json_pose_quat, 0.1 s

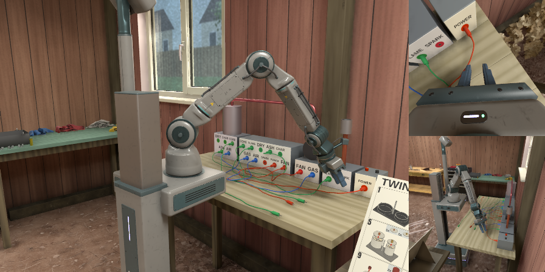R 484 -457 86, 40 -31 -86, -59 -81 1, 26. Base. Camera -765 -890 522, 71 67 -19, 68 -73 -2
{"arm": {"position": [0.484, -0.457, 0.086], "rotation": [0.087, 0.917, -0.299, 0.249], "gripper": 0.026}, "base": [0.000, 0.000, 0.000]}

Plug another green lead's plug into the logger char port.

{"arm": {"position": [0.472, -0.440, 0.087], "rotation": [0.108, 0.892, -0.369, 0.237]}}
